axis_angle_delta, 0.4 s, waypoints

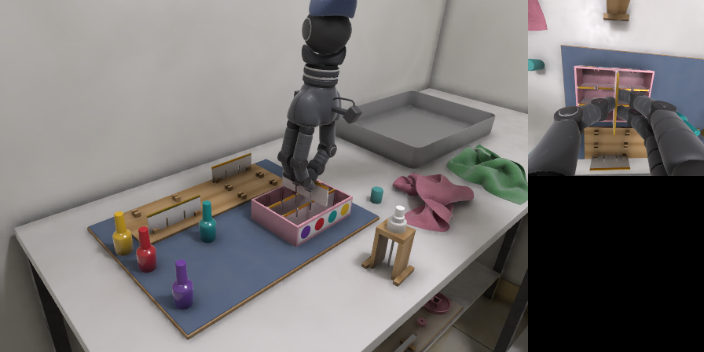R 695 -3 103, -3 7 -100, -38 92 8, 0, tips 0 -11 176, 15 10 178, -15 10 178. Camera 65 333 486, 82 -32 -48, -35 -93 3

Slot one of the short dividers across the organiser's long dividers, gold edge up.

position: 0.2 0.1 -0.5; rotation: 0.86 -0.51 -0.01 0.7; thumb: 0.0 1.1 -0.5; index: 0.0 -0.9 -0.4; middle: 0.0 -0.9 -0.4
